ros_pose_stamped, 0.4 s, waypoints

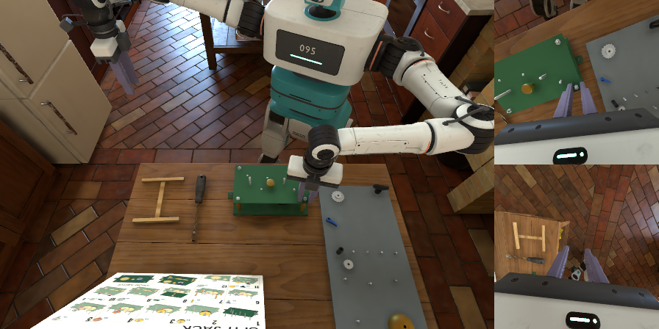R 450 -441 279, 0 0 -100, -88 -48 0, 40. L 458 163 100, 0 0 -100, -27 96 0, 18. Base. Camera 844 210 812, -47 -30 -83, -49 87 -3
right_pose: {position: {x: 0.4501, y: -0.4414, z: 0.2793}, orientation: {x: -0.859, y: 0.512, z: 0.000, w: 0.000}}
right_gripper: {position: 0.0399}
left_pose: {position: {x: 0.4576, y: 0.1631, z: 0.1003}, orientation: {x: -0.135, y: 0.991, z: 0.001, w: 0.000}}
left_gripper: {position: 0.0181}
base: {forward: 0.0000, left: 0.0000, turn_left: 0.000}

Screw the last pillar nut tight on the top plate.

right_pose: {position: {x: 0.4500, y: -0.4413, z: 0.2797}, orientation: {x: -0.859, y: 0.512, z: 0.000, w: 0.000}}
left_pose: {position: {x: 0.4584, y: 0.1629, z: 0.1003}, orientation: {x: -0.536, y: 0.844, z: 0.001, w: 0.000}}
